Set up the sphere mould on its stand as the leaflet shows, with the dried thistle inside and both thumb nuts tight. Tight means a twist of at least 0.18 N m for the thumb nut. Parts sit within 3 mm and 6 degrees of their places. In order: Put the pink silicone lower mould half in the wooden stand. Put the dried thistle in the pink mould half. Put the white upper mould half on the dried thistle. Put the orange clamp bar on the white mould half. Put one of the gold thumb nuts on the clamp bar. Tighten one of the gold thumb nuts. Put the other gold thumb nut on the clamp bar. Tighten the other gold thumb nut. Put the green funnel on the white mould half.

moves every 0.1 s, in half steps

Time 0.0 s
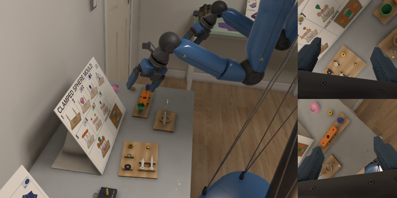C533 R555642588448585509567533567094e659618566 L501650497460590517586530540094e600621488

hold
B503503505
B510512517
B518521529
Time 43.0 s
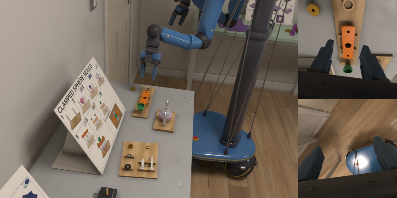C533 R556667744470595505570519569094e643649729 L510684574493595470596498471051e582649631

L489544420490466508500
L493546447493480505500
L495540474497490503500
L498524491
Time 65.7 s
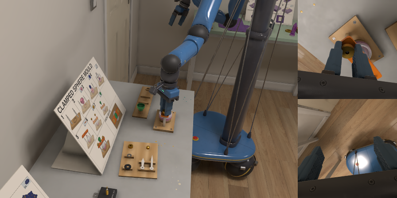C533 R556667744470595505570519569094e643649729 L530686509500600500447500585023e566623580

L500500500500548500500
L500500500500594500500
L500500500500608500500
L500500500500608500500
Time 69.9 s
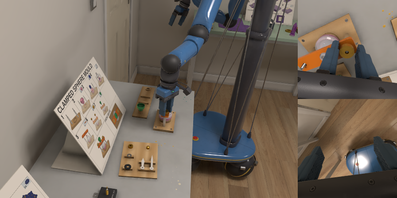C533 R556667744470595505570519569094e643649729 L530686509500600500439500421033e566623580

L500498500500390500500
L500500500500390500500
L502500500500390500500
L502500500500390500500
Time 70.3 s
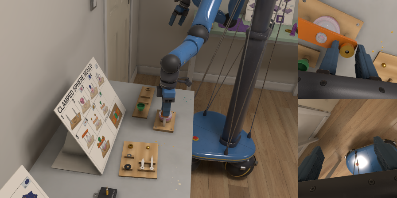C533 R556667744470595505570519569094e643649729 L530686509500600500518500402033e566623580

L500500500500390500500
L500498500500390500500
L500498500500390500500
L500500500500390500500
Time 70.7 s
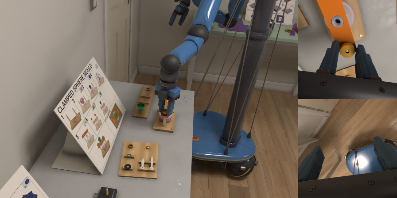C533 R556667744470595505570519569094e643649729 L530686509500600500585500448033e566623580

L500500500500390502500
L500500500500390502500
L502500500500390500500
L500498500500390500500
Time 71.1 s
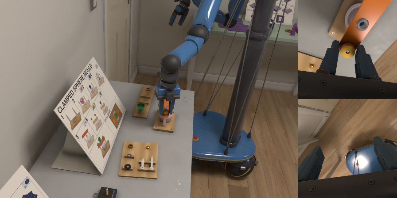C533 R556667744470595505570519569094e643649729 L530686509500600500596500528033e566623580

L500498502500390500500
L500500502500390500500
L500500500500390500500
L500500500500390500500
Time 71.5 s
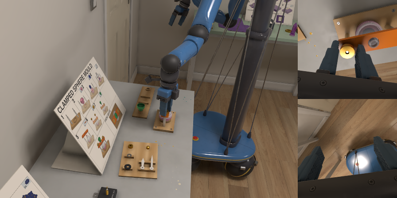C533 R556667744470595505570519569094e643649729 L530686509500600500544500590033e566623580

L500498500500390500500
L500498500500390500500
L500500500500396500494
L500500500500426500500
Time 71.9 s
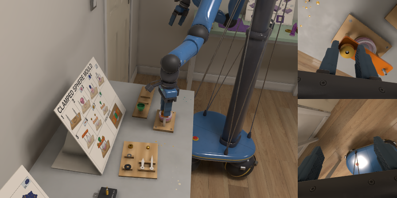C533 R556667744470595505570519569094e643649729 L530686509500600500464500593033e566623580

L500500500500462500494
L500498500500486500500
hold
L502500500500500500494
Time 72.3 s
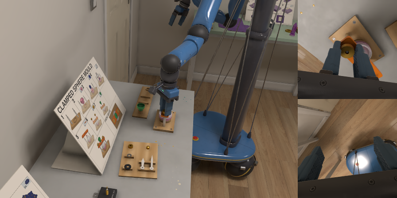C533 R556667744470595505570519569094e643649729 L530686509500600500448500586027e566623580

hold
L502500500500500500494
hold
L500500500500500500494
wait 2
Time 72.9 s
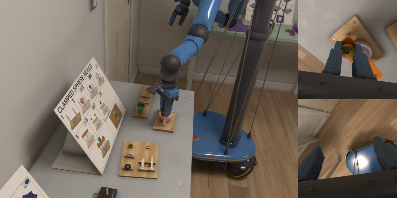C533 R556667744470595505570519569094e643649729 L530686509500600500448500586023e566623580

L502500500500546500500
L502500500500592500500
L502500500500608500500
L502500500500610500500
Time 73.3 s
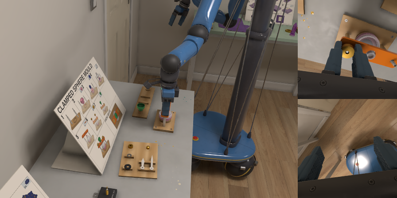C533 R556667744470595505570519569094e643649729 L530686509500600500511500599023e566623580

L500500500500612500500
L500500500500610500500
L500500498500610500500
L500500498500610500500
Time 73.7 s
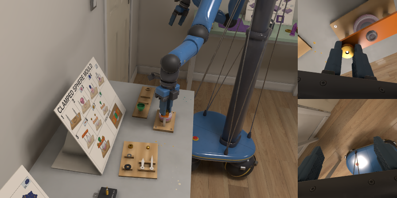C533 R556667744470595505570519569094e643649729 L530686509500600500575500566023e566623580

L500500498500610500500
L500500498500610500500
L500500498500610500500
L500500498500610500500
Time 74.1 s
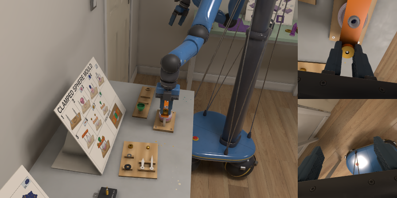C533 R556667744470595505570519569094e643649729 L530686509500600500598500479023e566623581

L500500498502610500500
L498500498502610500500
L498500498500610500500
L498502498500610502500
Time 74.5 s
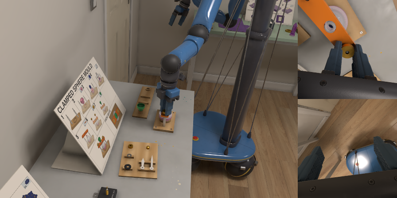C533 R556667744470595505570519569094e643649729 L530686509500600500550500413023e566623580

L498502498500610502500
L498502500500610500500
L498502500500610500500
L498502500500612500500
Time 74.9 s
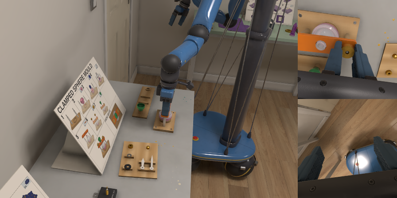C533 R556667744470595505570519569094e643649729 L530686509500600500469500405023e566623580

L498502500500612500500
L498502500500610500500
L498502500500610500500
L498502500500610500500
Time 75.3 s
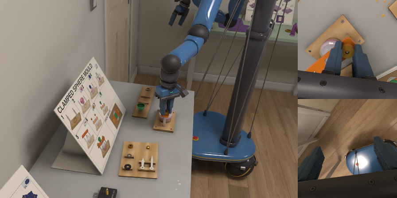C533 R556667744470595505570519569094e643649729 L530686509500600500409500459023e566623580

L500502500500610500500
L500502502500604500510
L500502502500574500506
L500502502500538500510
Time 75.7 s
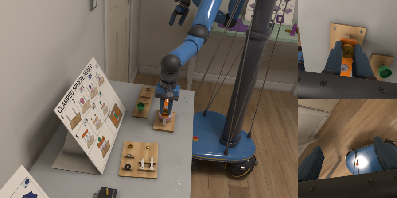C533 R556667744470595505570519569094e643649729 L530686509500600500403500522023e566623580

L500502502500514500500
L500500500
L500498498500500500500
hold
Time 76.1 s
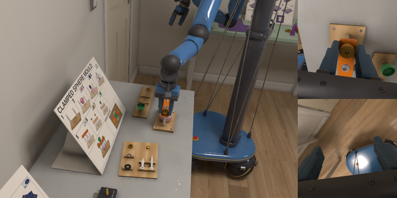C533 R556667744470595505570519569094e643649729 L530686509500600500403500526033e566623580

hold
hold
hold
L500500502500454500500
L500500502500408500500
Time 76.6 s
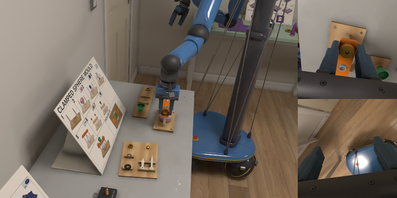C533 R556667744470595505570519569094e643649729 L530686509500600500400500502033e566623580

L500500500500392500500
L500498500500390500500
L500498500500390500500
L500500500500390500500
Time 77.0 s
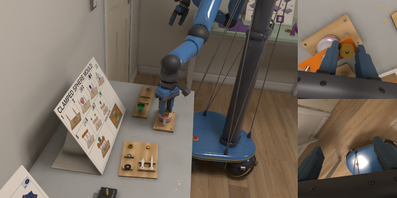C533 R556667744470595505570519569094e643649729 L530686509500600500431500428033e566623580

L500500500500390500500
L500500500500390500500
L502500500500390500500
L502498500500390500500
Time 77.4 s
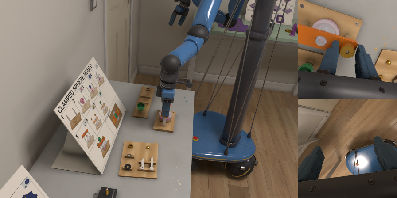C533 R556667744470595505570519569094e643649729 L530686509500600500508500400033e566623580

L500498500500390500500
L500500500500390500500
L500500500500390500500
L500500500500390500500
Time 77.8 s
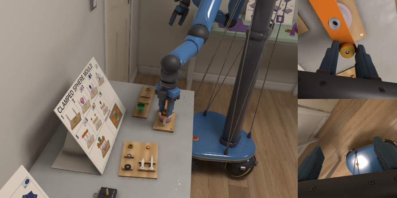C533 R556667744470595505570519569094e643649729 L530686509500600500579500439033e566623580

L500500500500390500500
L500498500500390500500
L500498500500388500500
L500500500500388500500
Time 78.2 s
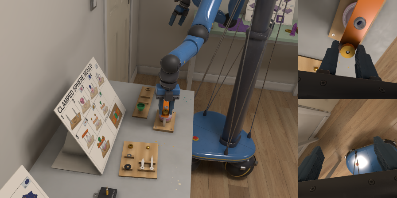C533 R556667744470595505570519569094e643649729 L530686509500600500598500518033e566623580

L500500500500390500500
L500500500500390500500
L502500500500390500500
L502500500500390500500
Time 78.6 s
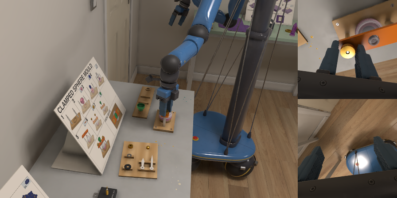C533 R556667744470595505570519569094e643649729 L530686509500600500552499585033e566623580

L500498500500390500500
L500498500500390500500
L500500500498390500500
L500500500498396500494
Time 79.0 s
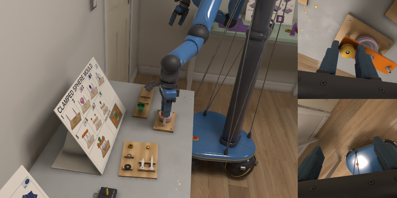C533 R556667744470595505570519569094e643649729 L530687509500600500472500596033e566623580

L500500500500428500500
L500500500500464500494
L500498500500486500500
L500498500500496500494
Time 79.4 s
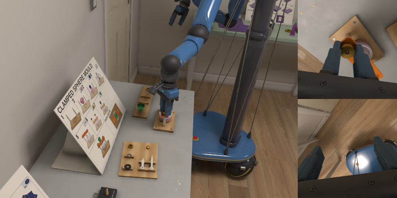C533 R556667744470595505570519569094e643649729 L530686509500600500448500586023e566623580

hold
L500500500500500500494
hold
L500500500500500500494
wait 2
L500500500500546500500
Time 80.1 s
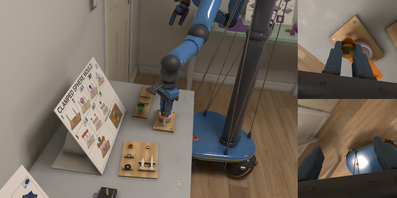C533 R556667744470595505570519569094e643649729 L530686509500600500448500585023e566623580

L500500500500594500500
L500500500500610500500
L500500500500610500500
L500500500500610500500
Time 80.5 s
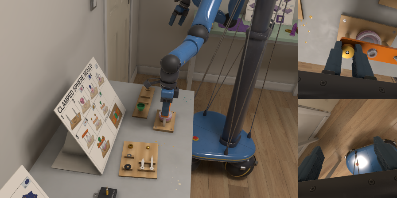C533 R556667744470595505570519569094e643649729 L530686509500600500522500598023e566623580

L500500500500610500500
L500500500500610500500
L500500498500610500500
L500500498502610500500
